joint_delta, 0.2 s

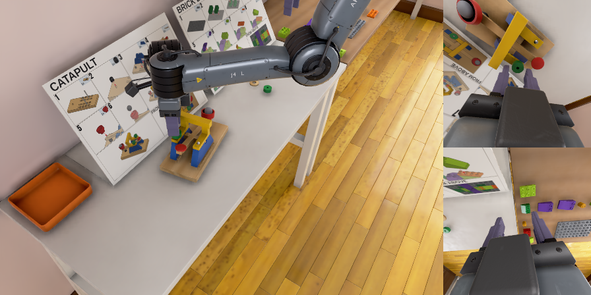R joints -9 -1 7 104 -3 -95 -4, 380 -281 138, 0 0 -100, 0 -100 0, 60. L joints 10 13 32 75 -83 -84 -100, 410 436 121, 1 0 -100, -51 86 -1, 34. Torso joints 563. Base. Camera -33 975 782, 33 -59 -73, -87 -49 1

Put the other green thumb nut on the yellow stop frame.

R500500500499500500500500 L525428599530510397455500 B500500500
